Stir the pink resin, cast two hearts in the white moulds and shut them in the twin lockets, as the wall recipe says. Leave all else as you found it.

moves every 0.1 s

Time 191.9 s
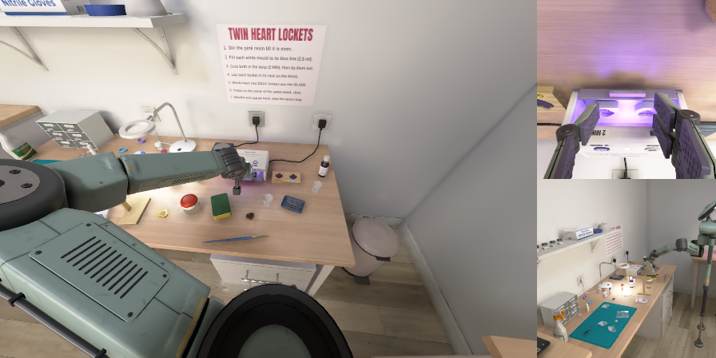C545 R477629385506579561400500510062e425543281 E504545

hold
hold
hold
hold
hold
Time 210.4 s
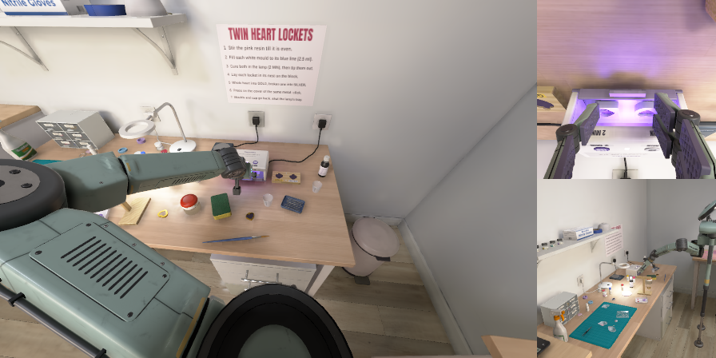C545 R477629385506579561400500510062e425543281 E504545

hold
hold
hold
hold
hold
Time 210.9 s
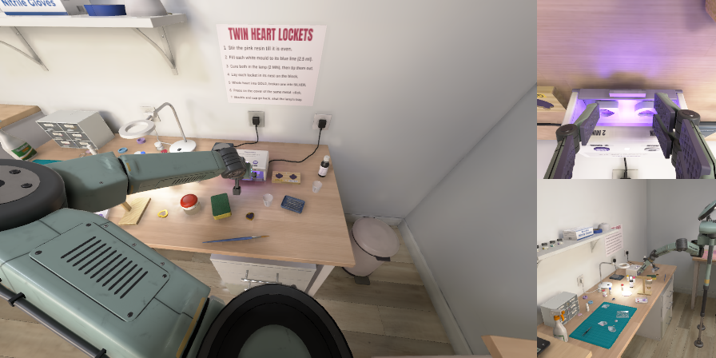C545 R477629385506579561400500510062e425543281 E504545

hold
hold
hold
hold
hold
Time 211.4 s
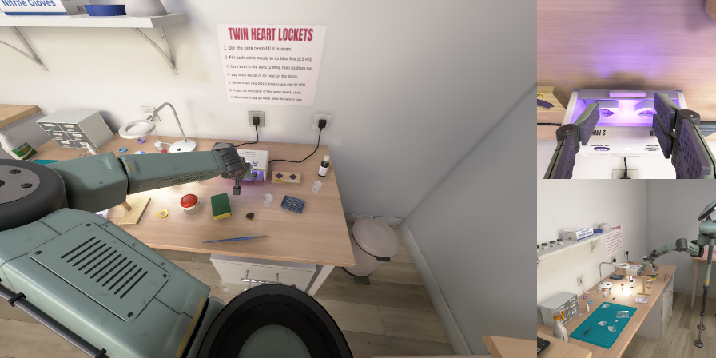C545 R477629385506579561400500510062e425543281 E504545

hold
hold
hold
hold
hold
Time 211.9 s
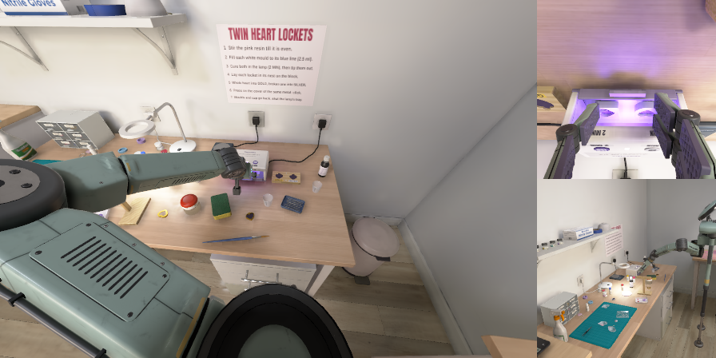C545 R477629385506579561400500510062e425543281 E504545

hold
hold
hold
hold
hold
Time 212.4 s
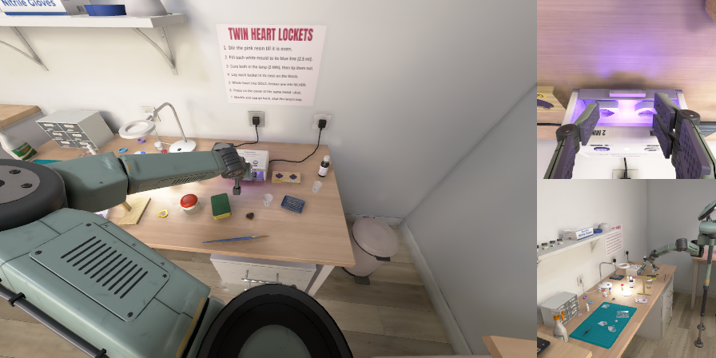C545 R477629385506579561400500510062e425543281 E504545

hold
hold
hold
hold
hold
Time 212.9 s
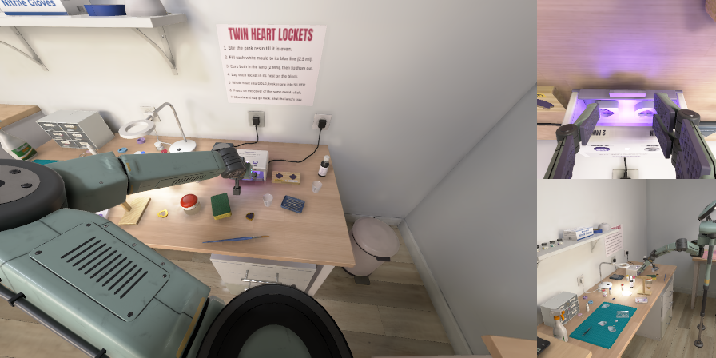C545 R477629385506579561400500510062e425543281 E504545

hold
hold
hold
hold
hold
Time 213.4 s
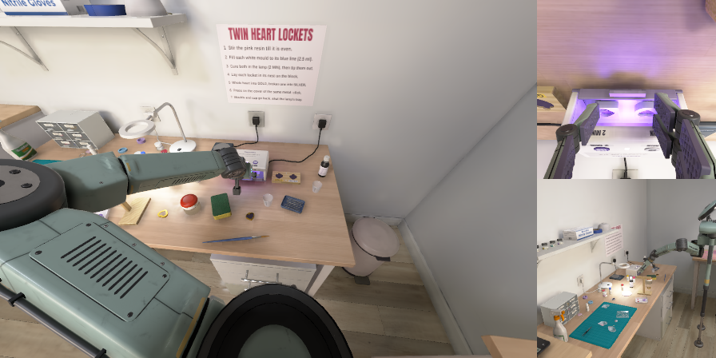C545 R477629385506579561400500510062e425543281 E504545

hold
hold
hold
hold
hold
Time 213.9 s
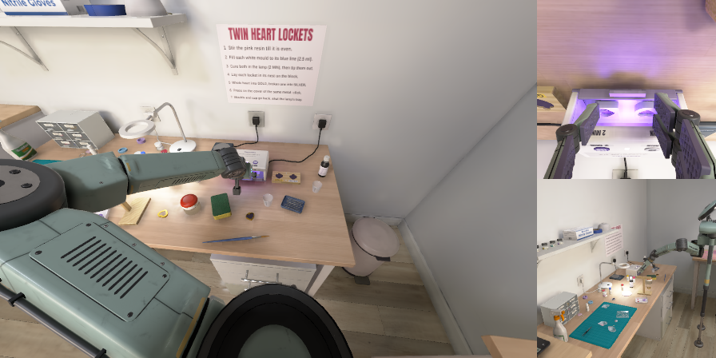C545 R477629385506579561400500510062e425543281 E504545

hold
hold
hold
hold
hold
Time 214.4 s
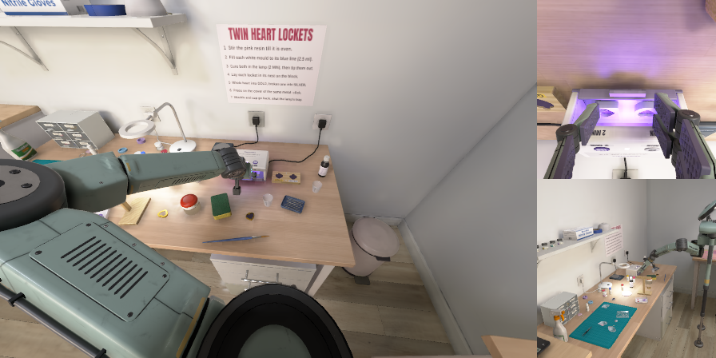C545 R477629385506579561400500510062e425543281 E504545

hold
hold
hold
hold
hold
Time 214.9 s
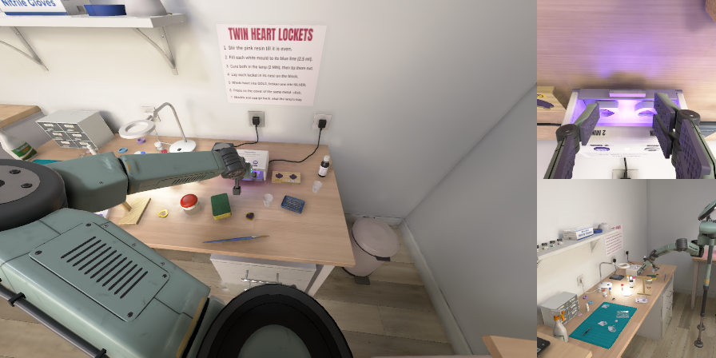C545 R477629385506579561400500510062e425543281 E504545

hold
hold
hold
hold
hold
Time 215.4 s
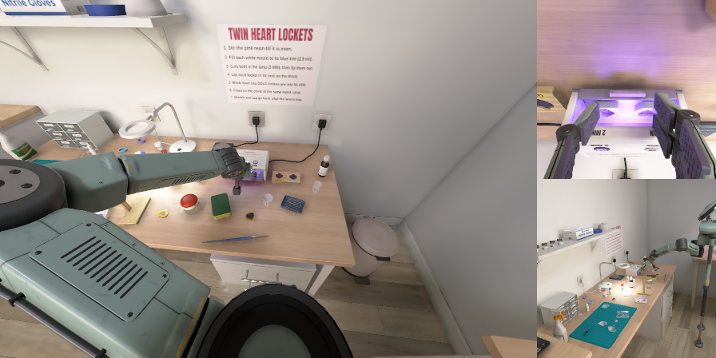C545 R477629385506579561400500510062e425543281 E504545

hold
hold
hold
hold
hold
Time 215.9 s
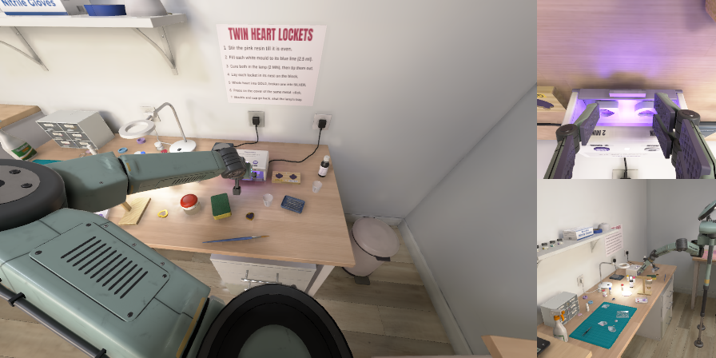C545 R477629385506579561400500510062e425543281 E504545

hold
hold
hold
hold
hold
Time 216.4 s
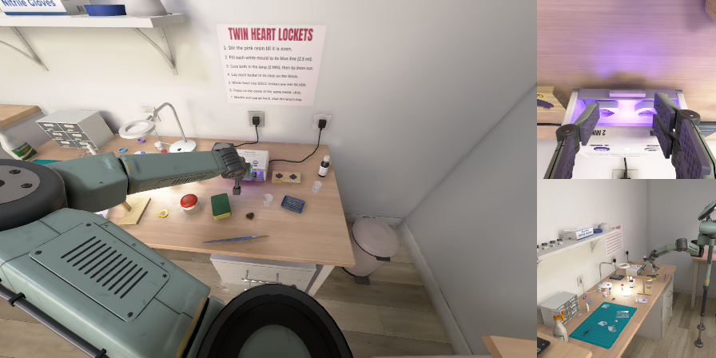C545 R477629385506579561400500510062e425543281 E504545

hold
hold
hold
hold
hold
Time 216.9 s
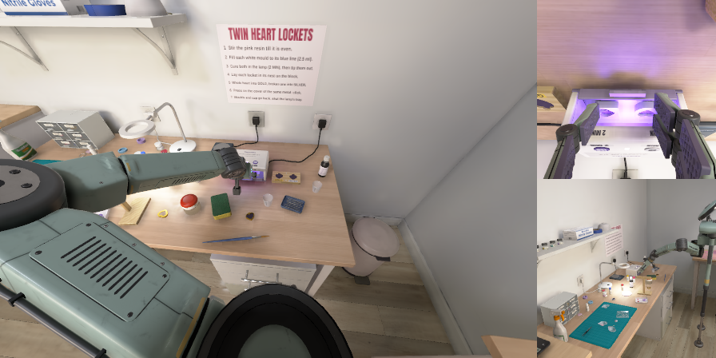C545 R477629385506579561400500510062e425543281 E504545

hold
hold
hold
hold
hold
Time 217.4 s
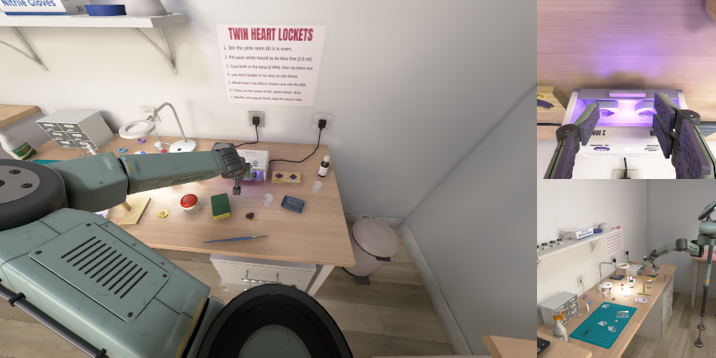C545 R477629385506579561400500510062e425543281 E504545

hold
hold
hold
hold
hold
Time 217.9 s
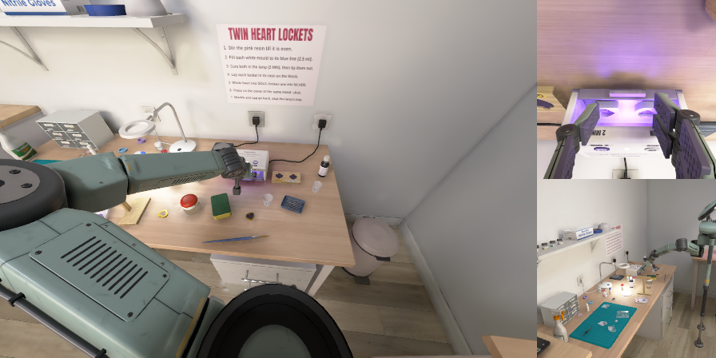C545 R477629385506579561400500510062e425543281 E504545

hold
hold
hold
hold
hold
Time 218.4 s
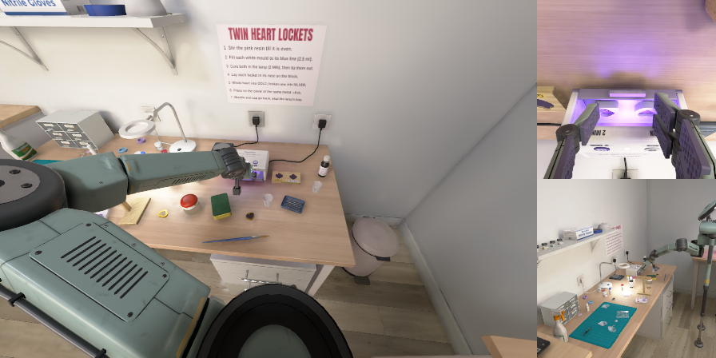C545 R477629385506579561400500510062e425543281 E504545

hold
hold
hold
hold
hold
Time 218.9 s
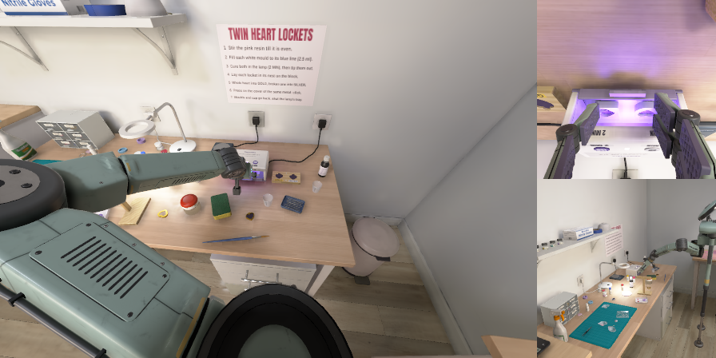C545 R477629385506579561400500510062e425543281 E504545

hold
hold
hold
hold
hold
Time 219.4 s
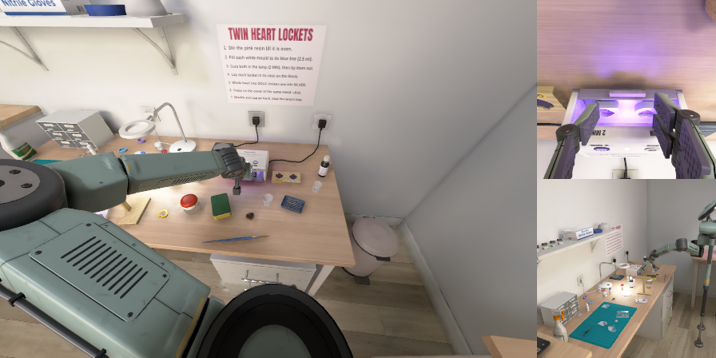C545 R477629385506579561400500510062e425543281 E504545

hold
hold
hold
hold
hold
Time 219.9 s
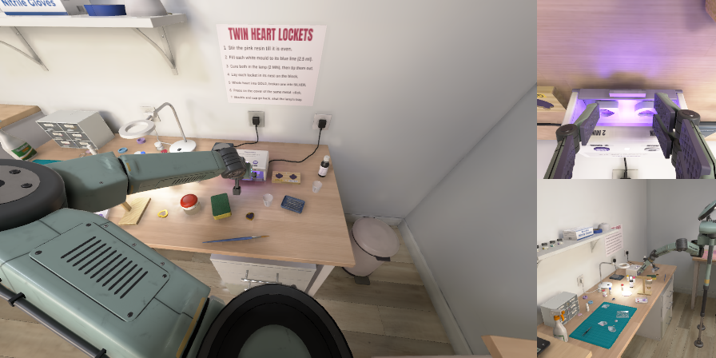C545 R477629385506579561400500510062e425543281 E504545

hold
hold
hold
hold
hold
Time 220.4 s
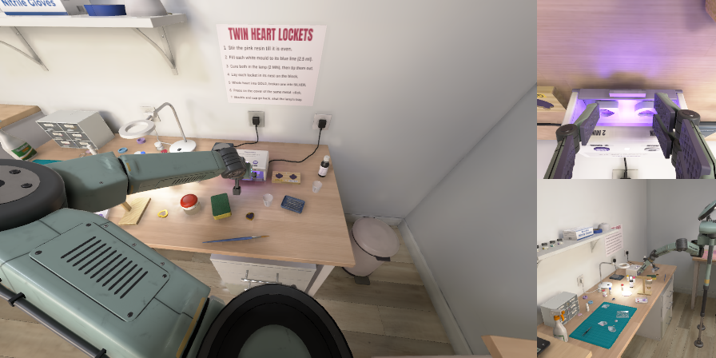C545 R477629385506579561400500510062e425543281 E504545

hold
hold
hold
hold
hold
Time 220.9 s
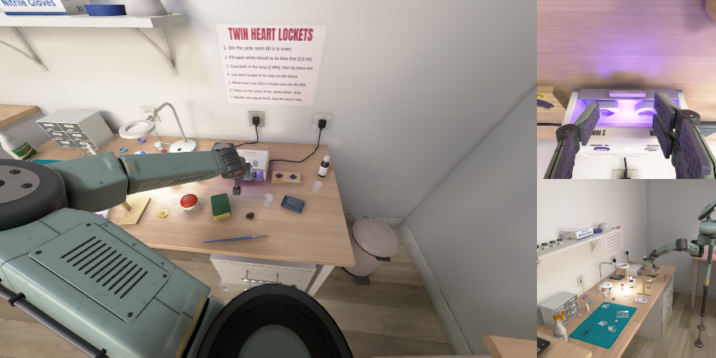C545 R477629385506579561400500510062e425543281 E504545

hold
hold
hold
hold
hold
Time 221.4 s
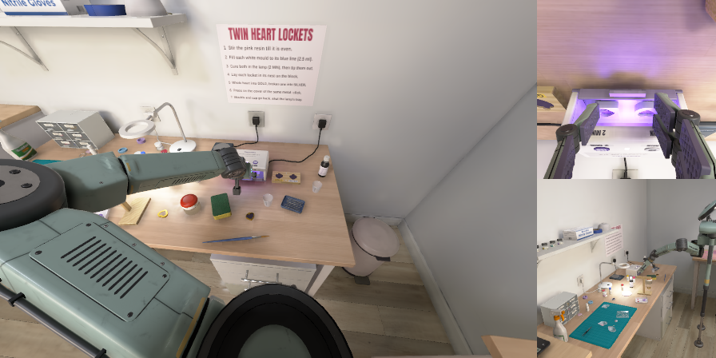C545 R477629385506579561400500510062e425543281 E504545

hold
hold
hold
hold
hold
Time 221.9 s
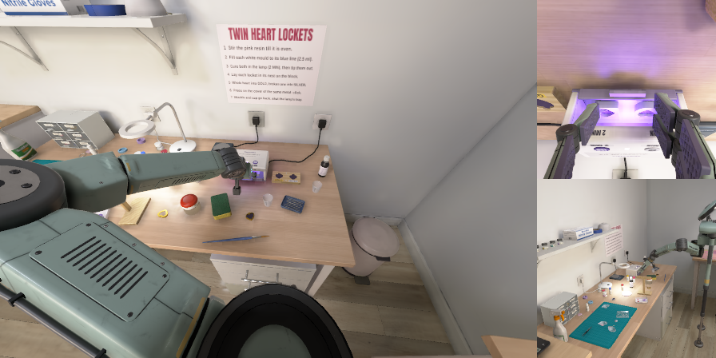C545 R477629385506579561400500510062e425543281 E504545

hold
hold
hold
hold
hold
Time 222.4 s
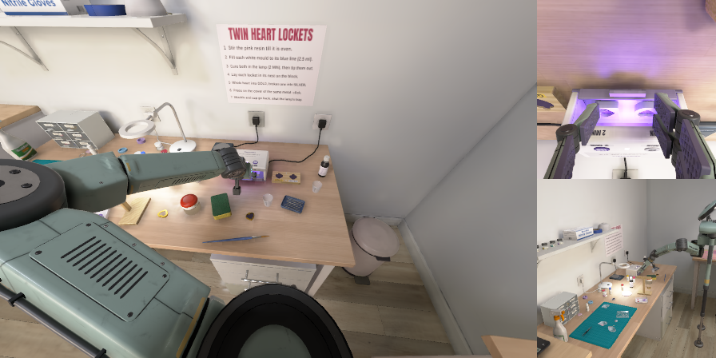C545 R477629385506579561400500510062e425543281 E504545

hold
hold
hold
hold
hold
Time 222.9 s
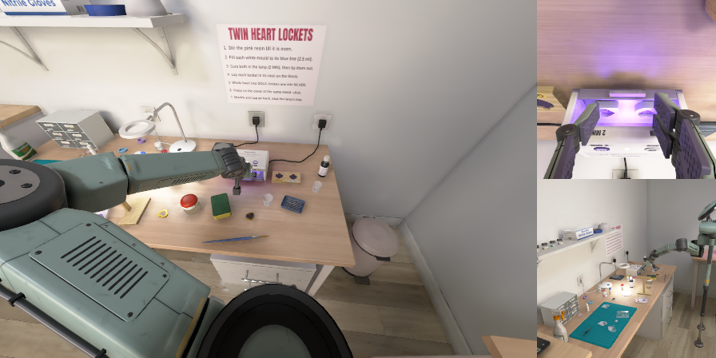C545 R477629385506579561400500510062e425543281 E504545

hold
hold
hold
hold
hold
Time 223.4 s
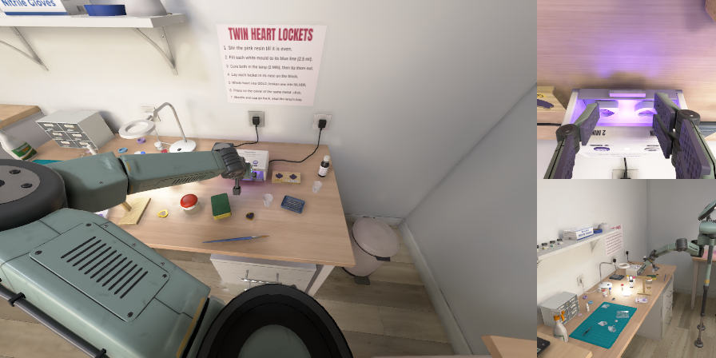C545 R477629385506579561400500510062e425543281 E504545

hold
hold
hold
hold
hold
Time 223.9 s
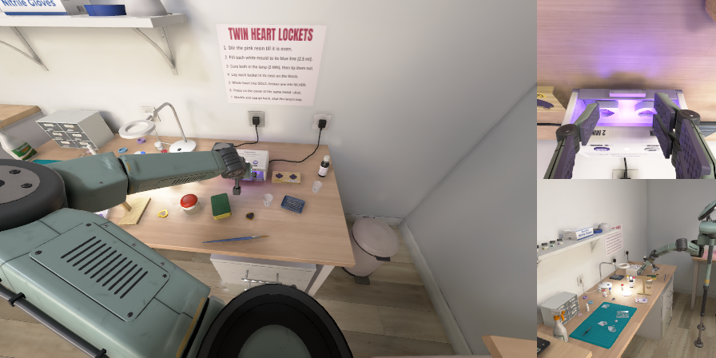C545 R477629385506579561400500510062e425543281 E504545

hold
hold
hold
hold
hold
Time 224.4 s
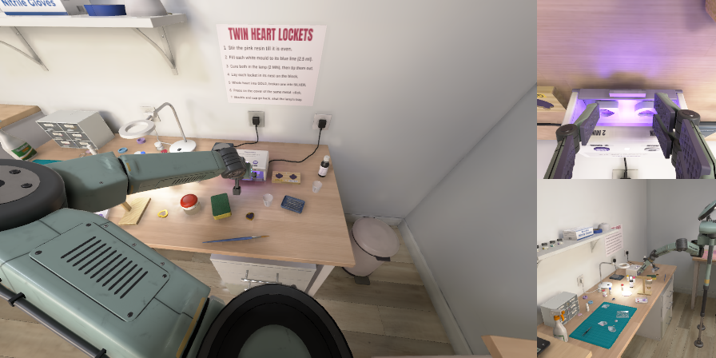C545 R477629385506579561400500510062e425543281 E504545

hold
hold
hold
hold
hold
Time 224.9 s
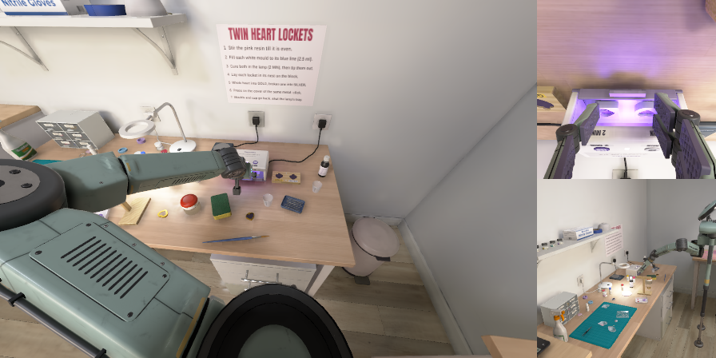C545 R477629385506579561400500510062e425543281 E504545

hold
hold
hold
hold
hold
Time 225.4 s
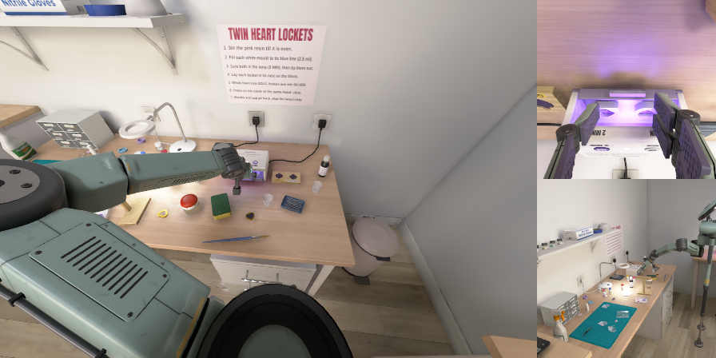C545 R477629385506579561400500510062e425543281 E504545

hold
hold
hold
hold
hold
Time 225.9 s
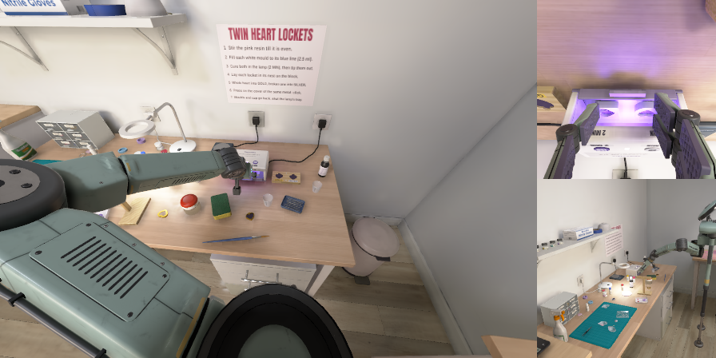C545 R477629385506579561400500510062e425543281 E504545

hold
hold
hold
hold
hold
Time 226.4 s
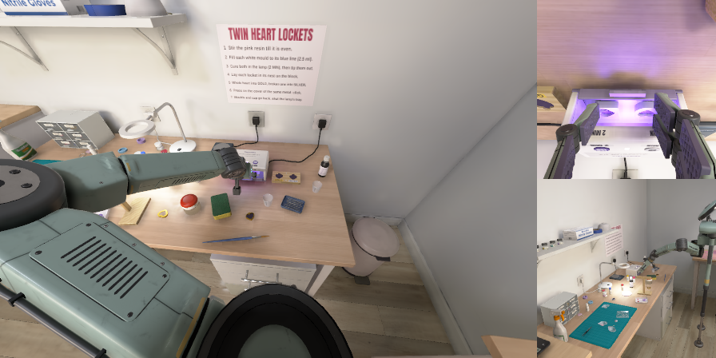C545 R477629385506579561400500510062e425543281 E504545

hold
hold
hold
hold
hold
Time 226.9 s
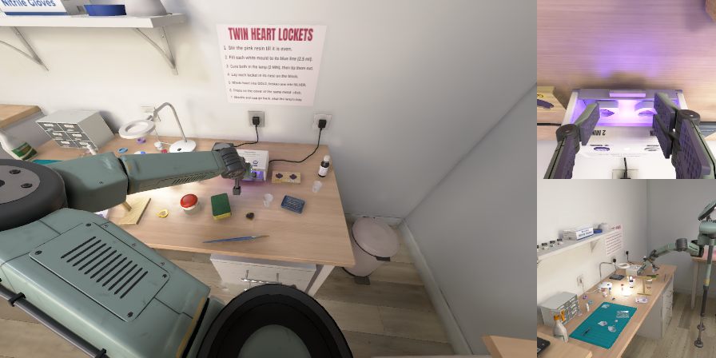C545 R477629385506579561400500510062e425543281 E504545

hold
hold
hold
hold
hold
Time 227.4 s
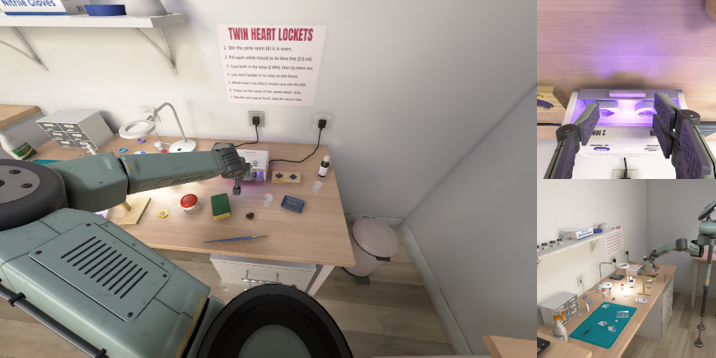C545 R477629385506579561400500510062e425543281 E504545

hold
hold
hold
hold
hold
